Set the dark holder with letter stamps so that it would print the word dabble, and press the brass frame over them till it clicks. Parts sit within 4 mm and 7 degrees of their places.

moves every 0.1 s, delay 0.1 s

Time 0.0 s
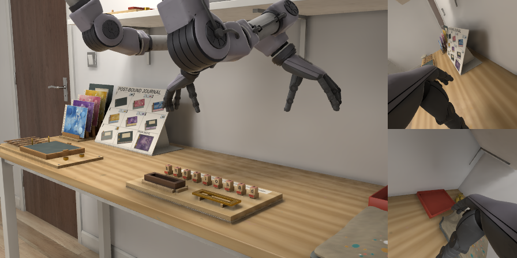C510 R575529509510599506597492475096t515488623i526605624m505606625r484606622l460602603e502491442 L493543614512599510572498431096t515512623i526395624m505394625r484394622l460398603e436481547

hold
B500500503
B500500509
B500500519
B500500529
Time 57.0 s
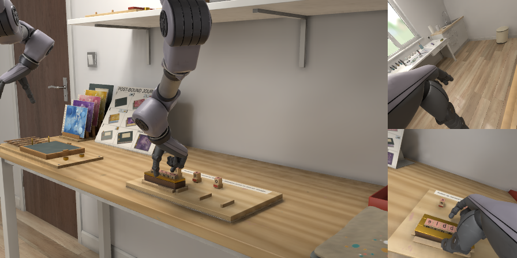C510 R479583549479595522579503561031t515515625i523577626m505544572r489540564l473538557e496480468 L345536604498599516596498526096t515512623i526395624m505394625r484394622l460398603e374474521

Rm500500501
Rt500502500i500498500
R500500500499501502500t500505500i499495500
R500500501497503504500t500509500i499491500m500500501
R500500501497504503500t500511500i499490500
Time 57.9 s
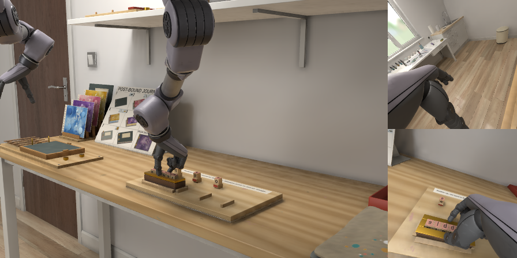C510 R479583549475595519582510556013t515527625i522566626m505544574r489540566l473538560e498481470 L345536604498599516596498526096t515512623i526395624m505394625r484394622l460398603e374474521

R500500500499501501500t501511497i499488496m500500497r500500497l500500498
R500502500t501517495i498482494l500500497
R499504499t499499501i500501500m500500501r500500501l500500501
R498506498i500501500
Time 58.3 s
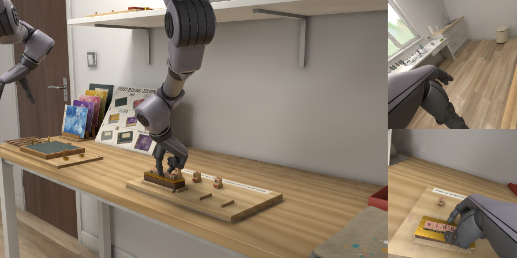C510 R479583550475595519582511556008t515530624i522563625m505544572r489540563l473538557e498481471 L345536604498599516596498526096t515512623i526395624m505394625r484394622l460398603e374474521

R498508498t500498501
R497509497
R497511497
R497513496t500497501
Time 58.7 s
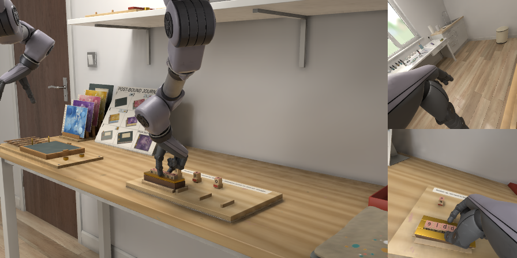C510 R479583550474595519582511556009t515530624i522564625m505544574r489540566l473538560e498481471 L346536604498599516596498526096t515512623i526395624m505394625r484394622l460398603e374473521

R496515496t500499500
Rt501506499i500493499m500499498r500500498l500500499
Rt501513497i499487496m500500497r500500497l500500497
Rt502516496i499485495
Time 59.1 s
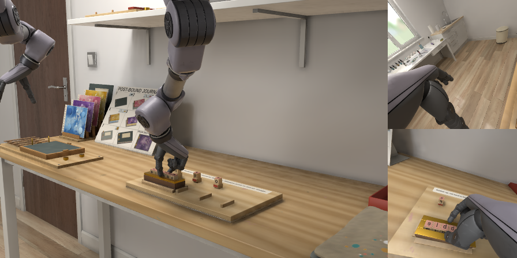C510 R479584550474595519582511556009t515530623i522564625m505544573r489540565l473538559e497481471 L346536604498599516596498526096t515512623i526395624m505394625r484394622l460398603e374473521

Rm500500497r500500497
Rm500500497l500500498
R496511497t501508498i499492497m500500499r500500499l500500499
R497508497t500494500i500505500m500500502r500500502l500500502
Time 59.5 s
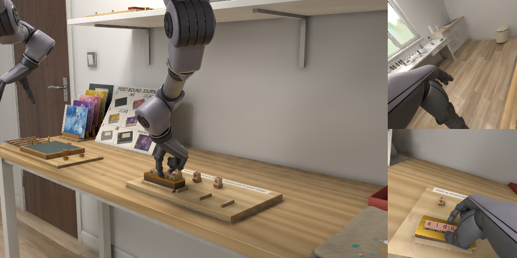C510 R479584550474595519582511556009t515530623i522564625m505544569r489540562l473538556e497481471 L346536604498599516596498526096t515512623i526395624m505394625r484394622l460398603e374474521

R498505498t500484501i501514501m500500505r500500504l500500504
R499502499t500481501i501515501
R500500500t500480501i502518501
R501499501t500492500i502517501
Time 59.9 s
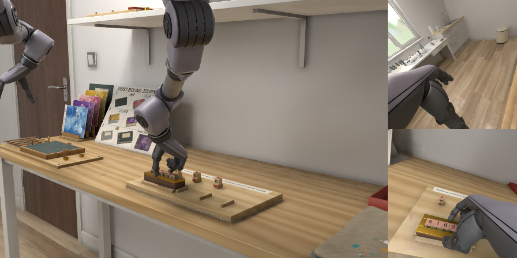C510 R479584549475595519582511556031t515514624i523576625m505544574r489540566l473538560e498481471 L345536604498599516596498526096t515512623i526395624m505394625r484394622l460398603e374474521

Rt500499500
R500499500i500499500
R500494500t500502500i500495500
R501487500
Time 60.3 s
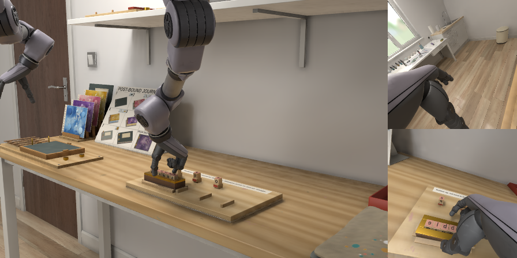C510 R479582549475595519582511555036t515512624i524582625m505544574r489540566l473538560e498481470 L345536604498599516596498526096t515512623i526395624m505394625r484394622l460398603e374474521

R502475497
R504467491
R511469479
R517475469
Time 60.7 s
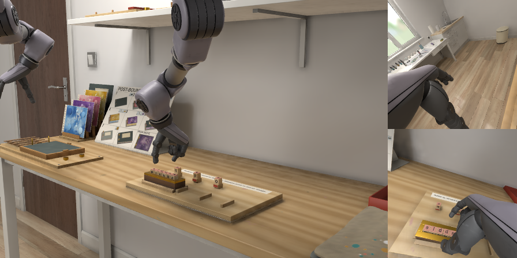C510 R481570545475595518583511555034t515513624i523580625m505544574r489540566l473538560e505475462 L345536604498599516596498526096t515512623i526395624m505394625r484394622l460398603e374474521

R518482467
R515487472
R511492481
R507496488
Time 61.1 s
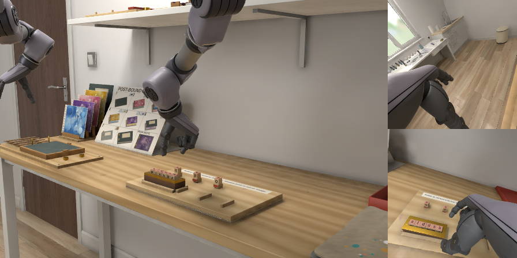C510 R488564533475595518582511555034t515513624i523580625m505544574r489540566l473538560e512466453 L345536604498599516596498526096t515512623i526395624m505394625r484394622l460398603e374474521

R503498495
hold
hold
hold
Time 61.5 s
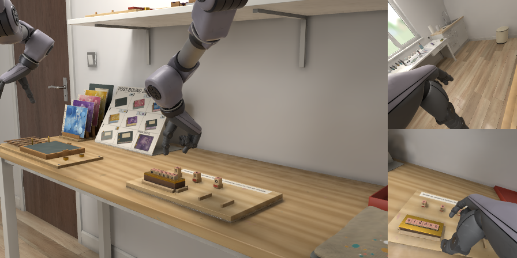C510 R488563532475595519582511556034t515513624i523580625m505544574r489540566l473538560e513464453 L345536604498599516596498526096t515512623i526395624m505394625r484394622l460398603e374474521

hold
hold
hold
hold
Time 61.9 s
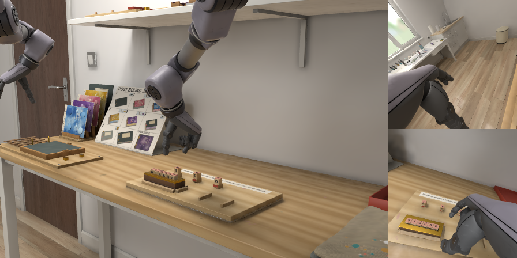C510 R489563532475595518582511556034t515513624i523580625m505544574r489540566l473538560e513464453 L345536604498599516596498526096t515512623i526395624m505394625r484394622l460398603e374474521

hold
hold
hold
hold
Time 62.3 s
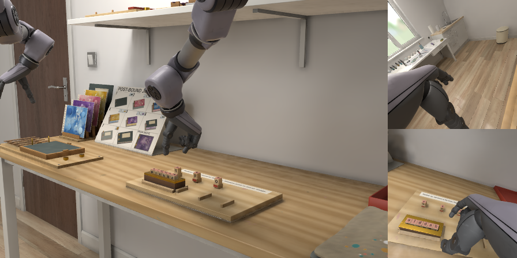C510 R489563532475595518582511556034t515513624i523580625m505544574r489540566l473538560e513464453 L345536604498599516596498526096t515512623i526395624m505394625r484394622l460398603e374474521

done
